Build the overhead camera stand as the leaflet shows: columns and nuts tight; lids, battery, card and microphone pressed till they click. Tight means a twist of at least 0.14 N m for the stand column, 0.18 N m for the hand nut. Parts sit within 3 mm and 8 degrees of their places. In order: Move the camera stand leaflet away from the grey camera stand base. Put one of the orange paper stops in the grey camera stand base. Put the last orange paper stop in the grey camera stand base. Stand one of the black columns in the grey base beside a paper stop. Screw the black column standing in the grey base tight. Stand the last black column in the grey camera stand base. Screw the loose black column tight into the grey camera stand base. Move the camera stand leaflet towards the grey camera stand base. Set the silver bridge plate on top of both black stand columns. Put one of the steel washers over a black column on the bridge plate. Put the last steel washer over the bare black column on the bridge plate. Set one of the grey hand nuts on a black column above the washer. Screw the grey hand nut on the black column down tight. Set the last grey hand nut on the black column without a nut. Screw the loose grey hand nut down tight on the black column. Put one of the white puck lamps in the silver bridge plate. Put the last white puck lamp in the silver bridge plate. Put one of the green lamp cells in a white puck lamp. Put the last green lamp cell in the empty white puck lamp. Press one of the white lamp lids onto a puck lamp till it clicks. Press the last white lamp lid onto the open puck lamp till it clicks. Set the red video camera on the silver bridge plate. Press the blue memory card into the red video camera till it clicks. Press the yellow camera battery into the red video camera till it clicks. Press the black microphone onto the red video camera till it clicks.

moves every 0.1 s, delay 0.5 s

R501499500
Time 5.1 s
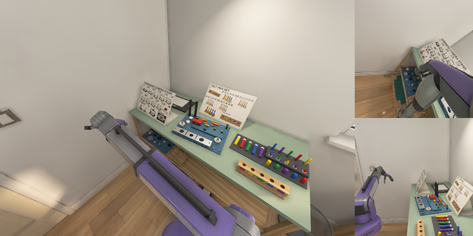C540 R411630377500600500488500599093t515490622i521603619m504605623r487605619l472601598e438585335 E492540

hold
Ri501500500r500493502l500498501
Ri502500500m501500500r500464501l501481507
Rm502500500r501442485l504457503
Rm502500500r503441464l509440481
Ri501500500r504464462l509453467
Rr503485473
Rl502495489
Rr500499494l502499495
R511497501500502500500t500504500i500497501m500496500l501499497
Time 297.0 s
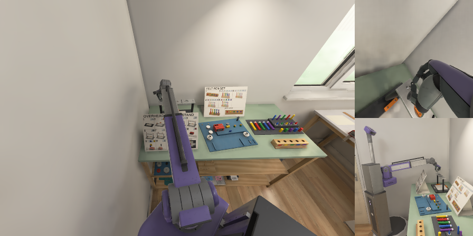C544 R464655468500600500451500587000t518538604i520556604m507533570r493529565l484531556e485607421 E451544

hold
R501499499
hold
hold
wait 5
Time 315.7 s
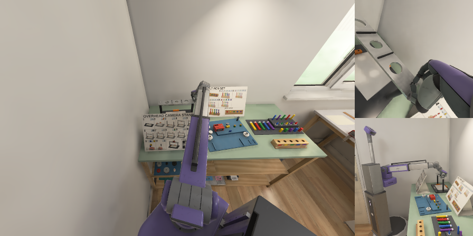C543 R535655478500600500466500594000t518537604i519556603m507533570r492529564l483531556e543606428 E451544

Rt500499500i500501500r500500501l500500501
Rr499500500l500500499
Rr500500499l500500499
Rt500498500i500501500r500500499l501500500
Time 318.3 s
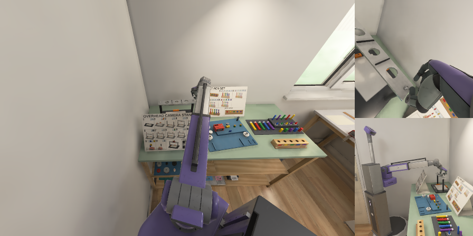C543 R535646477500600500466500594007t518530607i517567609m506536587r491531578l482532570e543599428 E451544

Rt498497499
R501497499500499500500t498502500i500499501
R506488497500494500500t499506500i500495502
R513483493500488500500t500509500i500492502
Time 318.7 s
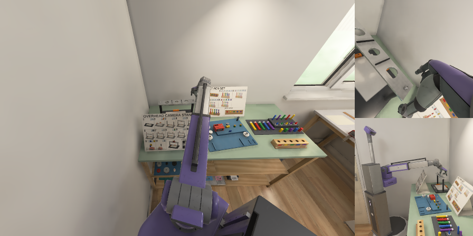C543 R535646477500600500466500594059t517495623i516600620m506536587r491531578l482532570e543599428 E451544

R524491488500483500500t500510500i500491502
R534506484500482500500t500511500i500491502
R540519481500482500500t500511500i500495501
R541527480500483500500t500510500i500495501
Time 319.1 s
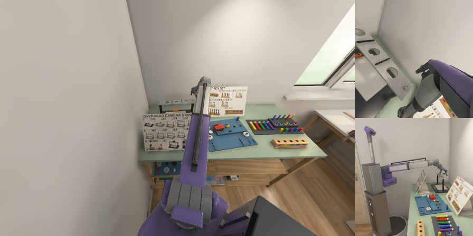C543 R536646477500600500465500594062t515492622i516602619m506536587r491531578l482532570e543599428 E451544

R541531480500484500500t499508500i499494501
R541531480499484500500t499506500i499491501
R542531480499484500500t500504500i500490501
R541531481499485500500t500504500
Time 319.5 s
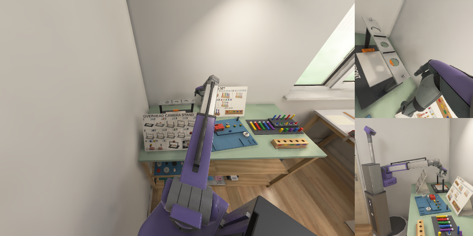C543 R547644473500600500445500583044t515505622i516591622m506536587r491531578l481532570e555596428 E451544

R540531481500485500500t500504500
R541532480500485500500t500498500i500501500
R541531480500485500500t500499500
R541531480499484499500t500501500
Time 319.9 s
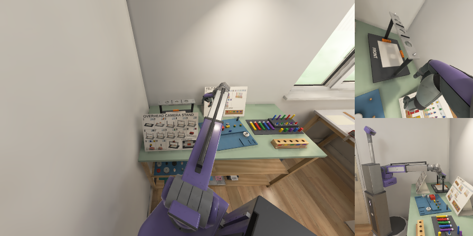C543 R564657465500600500427500568030t515515622i515583623m506536587r491531578l481532570e574607425 E451544

R540531481499484499500
R539532481499484499500
R531528484500487500500t500503499m500499499l501500500
R516516491500493500500t501507498i501495500m500498496r500499496l501500497
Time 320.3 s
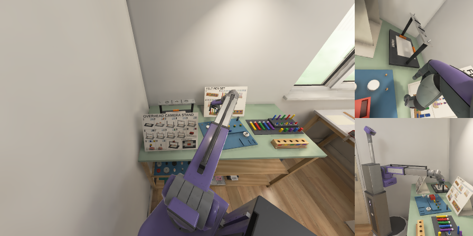C543 R581671457499600501414499551026t515517622i515579623m506536587r491531578l481532570e592619424 E451544

Rt501500500i500502500m499500500r500499500l500500501
R499499499t500498501i500501500m500501501r500500501
Ri499501500
Ri499500499
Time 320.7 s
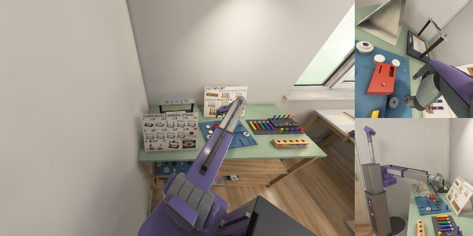C543 R597684449500600500405500530025t515519622i515580623m506537587r491531578l482532570e609630424 E451544

Ri500501500
Ri500499500
Rt500501500
R498499500t500506499i500493500m500499499r500500498l501500499
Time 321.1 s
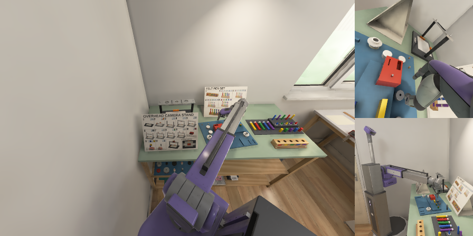C543 R600687448500600500404500526023t515520622i516580623m506536586r491531578l481532570e613634424 E451544

Rt500499500i500503500m500500501r500500499l501501500
Rt500498500i500501500m500500501
Rt500499500i500498500
Rt500499500i500499500l500500501
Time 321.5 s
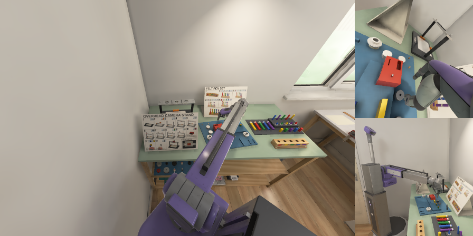C543 R600687448500600500404500527024t515519622i515579623m506537587r491531578l481532570e613634424 E451544

Ri500499500
hold
hold
hold
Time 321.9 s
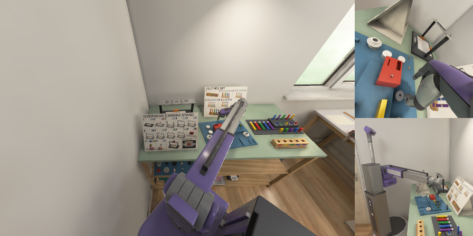C543 R600687448500600500404500527023t515520622i515578623m506536587r491531578l482532570e613634424 E451544

hold
R497499500 B499499500
R495499500 B497497500
R493499499 B495495500
R492499499 B494494500
R489499499 B493494500
R487499499 B492493500
R486499498 B491491500
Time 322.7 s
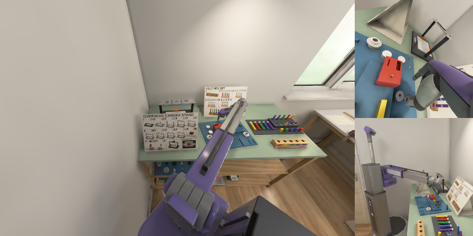C543 R599687448500600500404500527022t515519622i515576623m506536587r491531578l481532570e613634424 E451544

R485499499 B490490500
R484499499 B489490500
R483499499 B488489500
R482499499 B488489500
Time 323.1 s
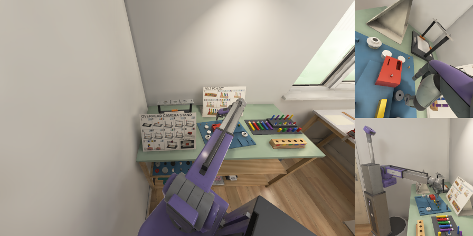C543 R597690452500600500404500527022t515519622i515576623m506536587r491531578l481532570e610637427 E451544

R482499499 B488489500
R482499499 B488489500
R483499499 B488488500
R484499499 B489489500
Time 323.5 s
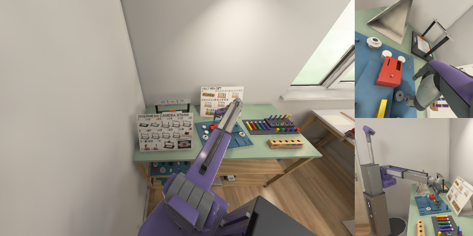C544 R591691444500600500404500528022t515519622i515576623m506536587r491531578l481532570e605638419 E451544

R484499499 B489490500
R484498499 B490491500
R486499499 B491491500
R488499499 B492492500
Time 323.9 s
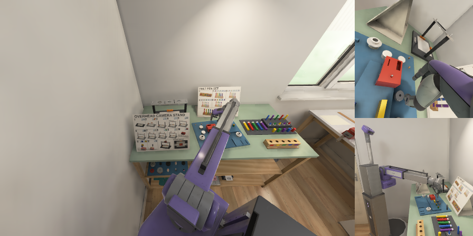C544 R585692444500600500404500527022t515519622i515576623m506536587r491531578l481532570e599639419 E451544

R490499499 B493494500
R492498499 B495495500
R493499499 B496496500
R495500500 B497497500
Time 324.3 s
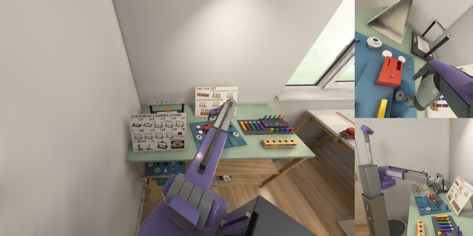C543 R577690446500600500404500527022t515519622i515576623m506536587r491531578l481532570e592638420 E451544

hold
hold
hold
hold
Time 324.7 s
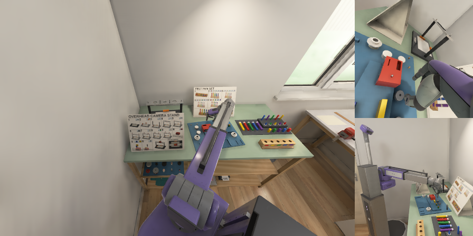C543 R578689443500600500404500527022t515519622i515576623m506536587r491531578l481532570e594636417 E451544

hold
hold
R503500498500494500500
R507502497500488500500
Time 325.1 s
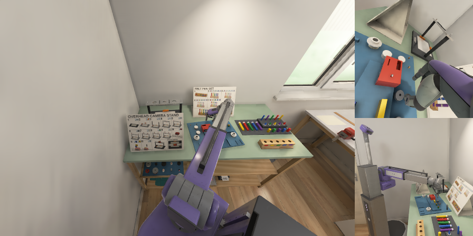C544 R572691444500600500404500527022t515519622i515576623m506536587r491531578l481532570e588638418 E451544

R508508497500486500500
R506513497500486500500
R503515498500488500500
R501513499500491500500
R499508499
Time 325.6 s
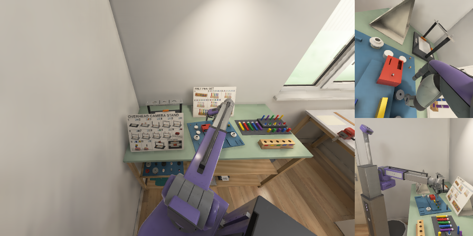C544 R573691444500600500403500522022t515519622i515576623m506536587r491531578l481532570e588639419 E451544

R499503499
hold
hold
hold
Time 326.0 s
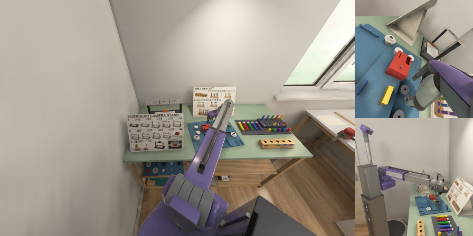C544 R576697443499600500400499504022t515519622i515576623m506536587r491531578l481532570e591643423 E451544

R500506499
R500514499
R500517499
R499514500500500499500
R499508499
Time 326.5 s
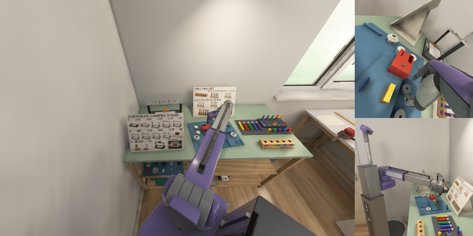C544 R576699443499600500400499502022t515519622i515576623m506536587r491531578l481532570e591645424 E451544

hold
hold
hold
Rt500503500i500490500
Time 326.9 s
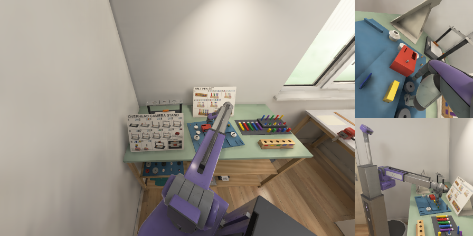C544 R576704443499600500400499502022t515519622i515576623m506536587r491531578l481532570e592649424 E451544

Rt500505500i500489499
Ri500490499
Rt500504500
Rt500504500i500499500
Rt500501500i500503501
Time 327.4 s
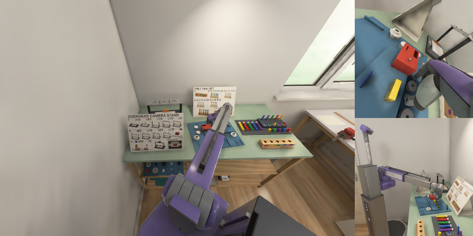C544 R576705443500600500400500502022t515519622i515576623m506536587r491531578l481532570e591651424 E451544

Rt500505499i500497500m500499498r500499499l501500499
Rt500510497i501491498m500498496r500499496l502499496
Rt501515496i502485497m500498496
Ri502487497m500498496r500499496l502499496
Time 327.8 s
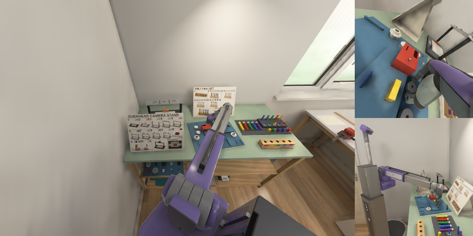C544 R576705443500600500400500502012t515524622i515565622m506536587r491531578l481532570e591651424 E451544

Rm500498496r500499496l502500496
Rt501513496m500498496r500499496l501499496
Rm500499496r500499496l501499496
Rm500499496r500499496l500499496
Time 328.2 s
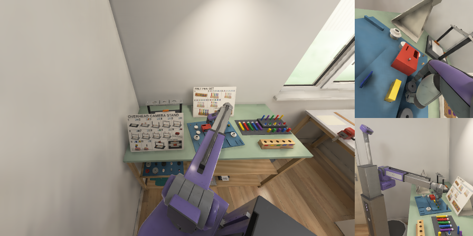C544 R576705443500600500400500502009t515526622i515565623m506535585r491531577l482532569e591651424 E451544

Rm500499496r500499496
R499497500m500499496r500499496
R498491503500501500500m500499496r500500496l501501499
R493483505500502500500
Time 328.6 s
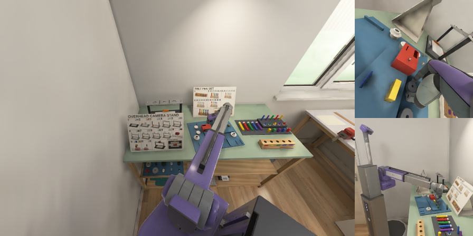C544 R576705443500600500400500502007t515527622i515565622m507533580r492530572l484531563e591651424 E451544

R479478506500505500500m500500497r500500496l500501499
R464475506500507500500
R454474504500509500500
R449474503500510500500m500501498r500501497
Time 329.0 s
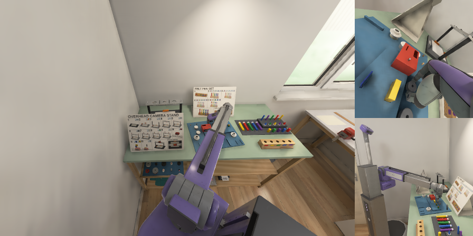C544 R576705443500600500400500502006t515527622i515565623m507532576r492528568l483530559e591651425 E451544

R447474501500510500500
R447474501500510501500
R446474501501510501500
R447474501501509501500
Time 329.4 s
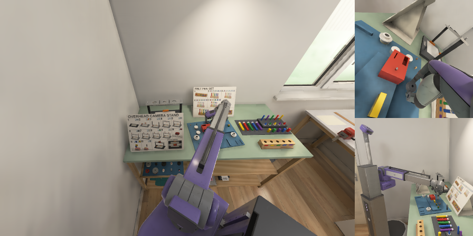C544 R568697446500600500400500508006t515527622i515565623m507532572r492528565l483531557e584644425 E451544

R448473501500509500500
R448474501500510500500
R447474501500510501500
R448475501501509501500
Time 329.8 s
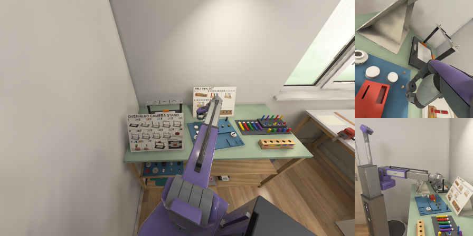C544 R548687447501600499402501522007t515527622i515565623m507533570r492529564l483531556e566635421 E451544

R447475501501509501500
R448476501500509500500
R447475501500509500500
R447476501500508501500
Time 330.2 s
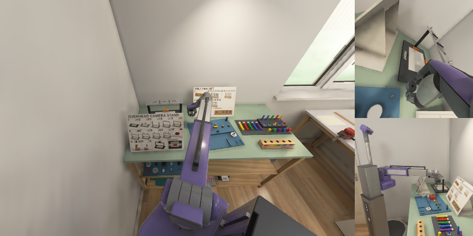C544 R526676448501600500406501535007t515527622i515565623m507533570r492529564l483531556e546625417 E451544

R446477500501508501500
R446479499501507501500
R445480499501506500500
R445480499500506500500
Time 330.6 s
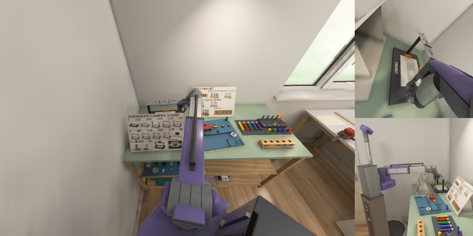C544 R504666448501600500412501547007t515527622i515565623m507533570r492529564l483531556e527617414 E451544

R445483499500505501500
R444485498500504501500
R444489499
R444490502
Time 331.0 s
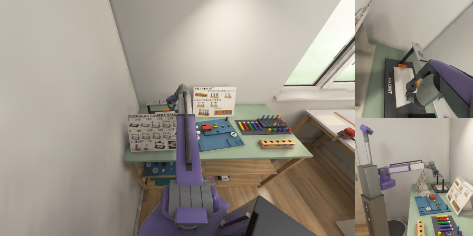C544 R483657449500600500418500557007t515527622i515565623m507533570r492529564l483531556e507609411 E451544

R446492511501501501500
R451494522
R467497533500502501500t502512496
R483500538
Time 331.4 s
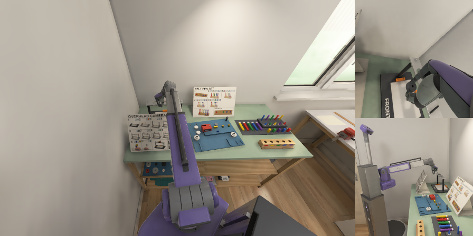C544 R460650449500600499422501563007t515527622i515565623m507533570r492529564l483531556e487603410 E451544

R494502533501501500500
R497503523501501500500
R499502511
hold
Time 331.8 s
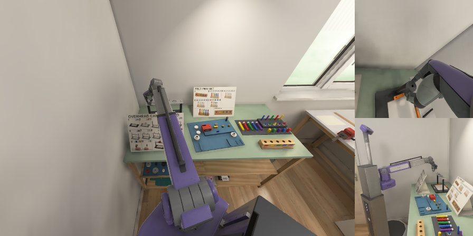C544 R438647453500600500423500564007t515527622i515565623m507533570r492529564l483531556e468601415 E451544

hold
hold
hold
R501499499
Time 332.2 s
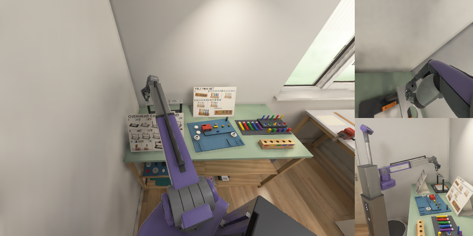C544 R432648466500600499424501565007t516527621i515565622m507533570r492529564l483531556e463601427 E451544

R503499499
hold
hold
hold
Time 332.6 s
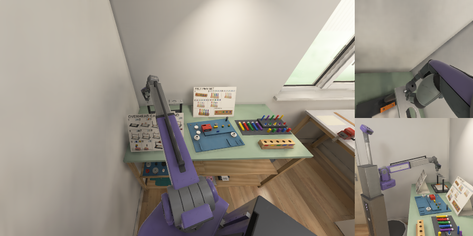C544 R432649468500600500425500566007t516527621i515565622m507533570r492529564l483531556e463601428 E451544

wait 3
R501500499
R501502499
R501504499
R500505500
R500505500
R501504500
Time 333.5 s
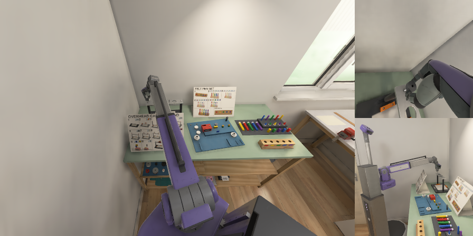C544 R433649468500600500425500566007t516527621i515565622m507533570r492529564l483531556e463601428 E451544

R501504499
R501504499
R500504499
R500504499
